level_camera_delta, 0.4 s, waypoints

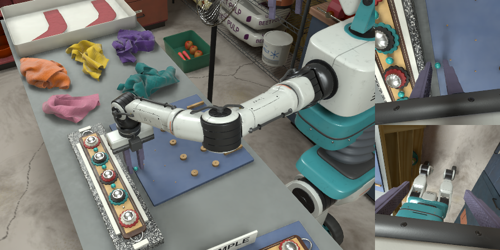R 369 643 1237, 6 95 -31, 84 12 54, 128. L -162 894 707, 0 100 -1, 87 0 49, 26. Base. Camera 923, 0 71 71, 100 0 0

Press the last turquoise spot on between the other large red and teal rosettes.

R500500500 L500497500500500500474 B500500500
